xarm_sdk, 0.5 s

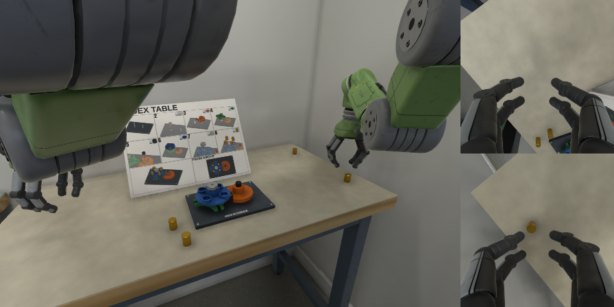R 314 -472 875, 1 1 -100, 69 72 1, 39, tips 18 -28 147, 18 28 147, -18 27 147, -18 -28 147. L 542 321 923, 0 0 -100, 74 -67 0, 43, tips 18 30 146, 18 -30 146, -18 -30 146, -18 30 146. Base. Camera -24 217 1183, 78 -51 -37, -56 -83 -3
right.set_servo_cartesian([313.5, -472.3, 874.8, 179.5, 0.0, 136.2])
right.set_gripper_position(266)
right.move_thumb(18.1, -27.6, 146.7)
right.move_index(18.4, 27.8, 146.6)
right.move_middle(-18.4, 27.3, 146.5)
right.move_ring(-18.4, -27.9, 147.0)
left.set_servo_cartesian([541.7, 320.9, 923.0, 179.9, 0.1, 47.8])
left.set_gripper_position(291)
left.move_thumb(18.4, 29.6, 146.3)
left.move_index(18.4, -29.5, 146.4)
left.move_middle(-18.4, -29.5, 146.4)
left.move_ring(-18.4, 29.6, 146.4)
base.move(0.0, 0.0, 0.0)

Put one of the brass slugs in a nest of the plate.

right.set_servo_cartesian([305.0, -480.7, 873.1, 180.2, 0.0, 136.7])
right.set_gripper_position(269)
right.move_thumb(18.1, -27.6, 146.8)
right.move_index(18.4, 28.1, 147.2)
right.move_middle(-18.4, 26.8, 146.3)
right.move_ring(-18.4, -27.8, 147.0)
left.set_servo_cartesian([541.8, 321.0, 922.9, 180.0, 0.1, 47.8])
left.set_gripper_position(296)
left.move_index(18.4, -29.8, 147.0)
left.move_middle(-18.4, -29.8, 147.0)
left.move_ring(-18.4, 29.9, 147.0)
base.move(-0.1, 0.1, 0.0)
